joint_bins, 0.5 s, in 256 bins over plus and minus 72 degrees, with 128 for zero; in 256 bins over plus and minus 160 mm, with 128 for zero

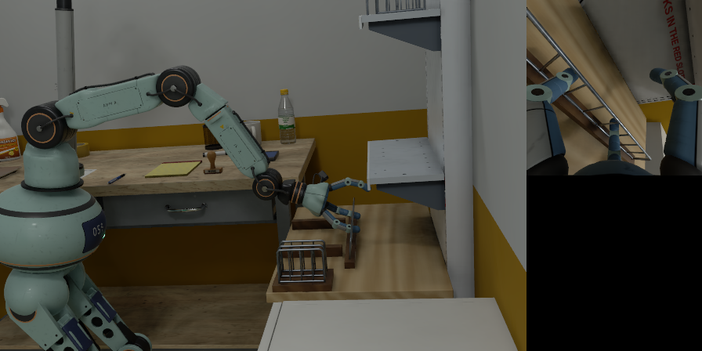R joints -2 65 77 3 -40 58, 788 17 834, 94 -1 -34, 16 -87 47, 111, tips 0 -64 147, 55 32 146, -55 32 147. Torso joints 275. Base. Camera 829 -1642 1337, -17 96 -23, 98 15 -9

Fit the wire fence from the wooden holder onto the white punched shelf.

128 137 109 129 138 127 200 128 128 128 128 128 128 128 128 128 128 128 128 128
